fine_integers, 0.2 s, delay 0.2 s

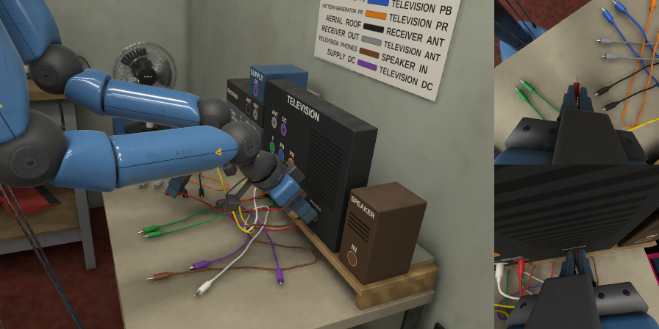R 629 -139 880, 67 -1 -74, -1 -100 0, 11. L 424 110 834, -31 32 -90, 73 68 0, 11. Base. Camera 235 -730 1308, 36 83 -43, 92 -38 5
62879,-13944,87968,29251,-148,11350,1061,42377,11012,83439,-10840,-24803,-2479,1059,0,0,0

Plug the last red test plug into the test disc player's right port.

63155,-13962,88034,29211,-135,11492,0,45408,13732,85697,-17444,-21275,-4110,0,0,0,0
